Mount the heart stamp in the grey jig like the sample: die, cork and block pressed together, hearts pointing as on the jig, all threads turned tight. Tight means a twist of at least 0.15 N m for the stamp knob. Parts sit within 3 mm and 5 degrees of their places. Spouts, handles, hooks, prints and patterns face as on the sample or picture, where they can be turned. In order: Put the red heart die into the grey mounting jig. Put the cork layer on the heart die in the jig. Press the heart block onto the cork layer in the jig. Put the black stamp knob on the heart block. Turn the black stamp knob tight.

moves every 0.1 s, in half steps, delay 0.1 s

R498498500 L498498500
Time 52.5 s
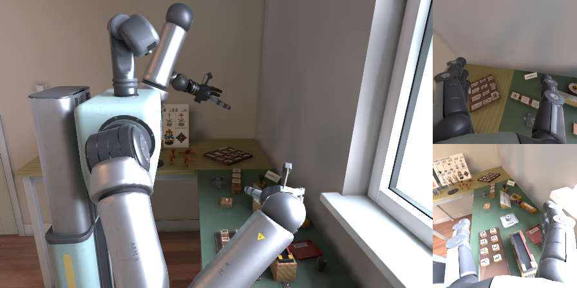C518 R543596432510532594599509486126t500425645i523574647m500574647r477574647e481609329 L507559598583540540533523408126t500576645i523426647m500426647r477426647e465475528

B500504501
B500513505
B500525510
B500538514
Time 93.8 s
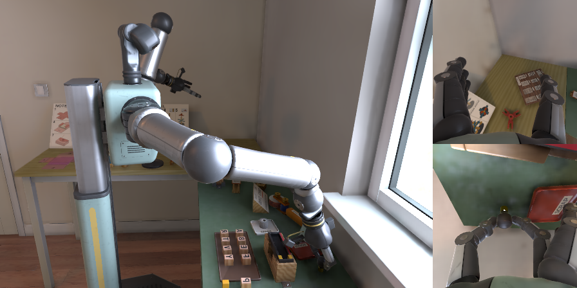C518 R582647427533594510471500596021t500479645i523596634m500518646r477596635e496554388 L465559675575540553548523415126t500576645i523426647m500426647r477426647e436475599

R496450504i500493505r500493505
R493430512496496500500i500493505r500493504e498478500
R482420533490492501500i500494504r500496503
R469422556486486501500i500494504r500495503
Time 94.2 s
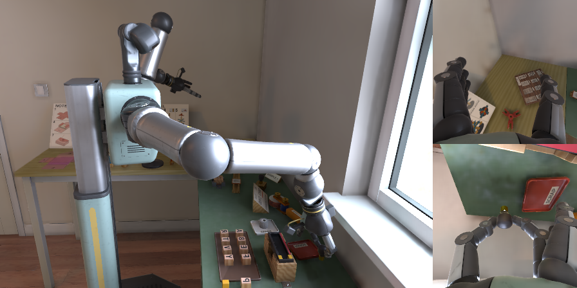C518 R580633430533594508468503595021t500479645i523589640m500518646r477588640e495550387 L465559675575540553548523415126t500576645i523426647m500426647r477426647e436474599

R456434580482478501500i500496502r500494503
R447448597480474499500r500498501
R441468605480470499500r500498501e544470540
R440482609484468499500i500497501r500497502e549468547
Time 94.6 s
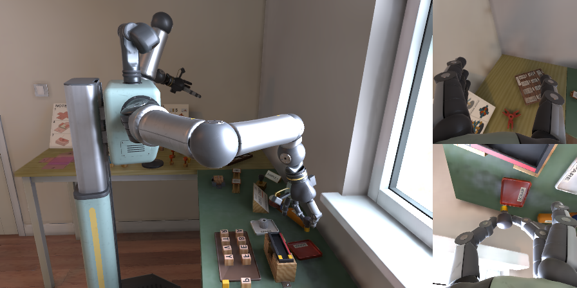C518 R570623450532595501451516585021t500479645i523584642m500518646r477585642e502545393 L465559675575540553548523415126t500576645i523426647m500426647r477426647e436475599

R440492607490468501500e545460550
R437496605496468502500i500496502r500498501e543464554
R437498605498466502500i500495502e541474554
R439498605500466502500e541478558
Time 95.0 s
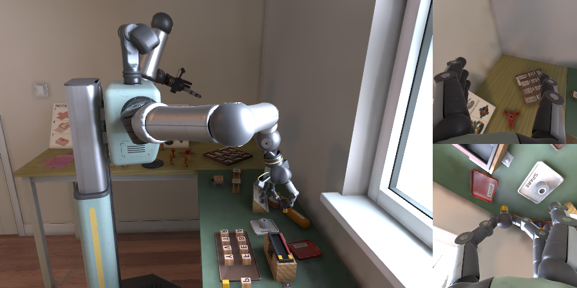C518 R557622474532595504431520570021t500479645i523580644m500518646r477581644e511538404 L465559675575540553548523415126t500576645i523426647m500426647r477426647e436475599

R439498605500466502500e542470570
R440498607500466502500e540462578
R440498607500466502500e538470582
R439498605500466502500e537482584
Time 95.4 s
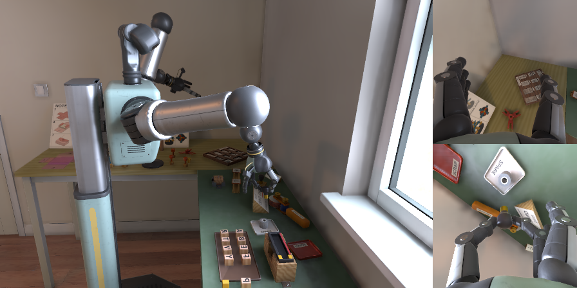C518 R544622497529595511416520550021t500479645i523577645m500518646r477582644e520530420 L465559675575540553548523415126t500576645i523426647m500426647r477426647e436475598

R439498605500466502500e535486590
R441498603500466500500e529488593
R439498605502466500500e523490597
R438498607502466500500e517492601
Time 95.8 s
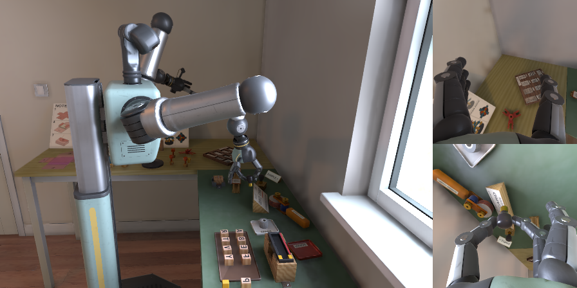C518 R532622521525595517406520527021t500479645i523577645m500518646r477582644e527527441 L465559675575540553548523415126t500576645i523426647m500426647r477426647e436475599

R440498607502466500500e511496602
R441500603502466500500e505502598
R441506603502464502500e503508592
R441512603504464508500e502520582
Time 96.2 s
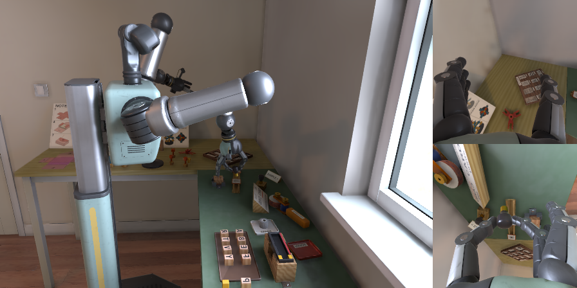C518 R519622545519595524402519501021t500479645i523577645m500518646r477582644e529527463 L465559675575540553548523415126t500576645i523426647m500426647r477426647e436475598

R445528599507466514500e504536570
R449540593507466520500e503548560
R456544580507470522500
R465538562509476520500
